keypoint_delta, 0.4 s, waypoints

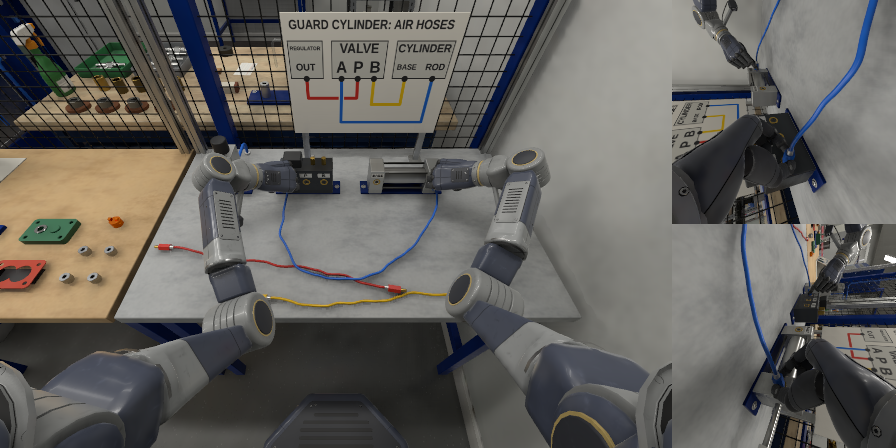R 277 533 566, -2 73 68, -100 -1 -1, 3, tips 18 35 124, 17 61 126, 6 45 63, -10 43 56, -22 42 50. L -136 534 564, 0 71 71, -100 0 0, 3, tips 17 -36 124, 18 -62 125, 6 -45 63, -10 -43 56, -22 -41 51. Base. Head 0 52. Camera 595, 0 78 62, 100 0 0

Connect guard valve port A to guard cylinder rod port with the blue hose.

R501501503498498501507498502t501528488i504470486m500499500r500500500l500500500 L500502505502498501493498502t501471487i502528487m500500499r500500500l501501501 B500500500 E500500
